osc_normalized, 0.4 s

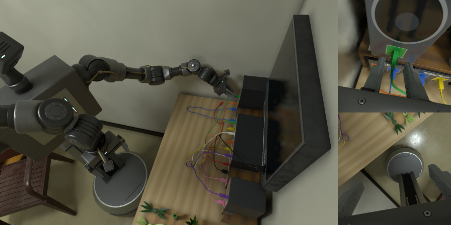R 456 40 467, 0 0 -100, 1 -100 0, 110. L 519 775 175, 69 33 -64, 43 -90 0, 32. Base. Camera 835 32 1084, -47 37 -80, 74 66 -13

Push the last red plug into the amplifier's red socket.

[0.000, 0.000, 0.000, 0.000, 0.000, 0.000, -1.00, -0.374, -0.215, -0.087, 0.002, 0.001, 0.365, 0.42, 0.000, 0.000, 0.000]
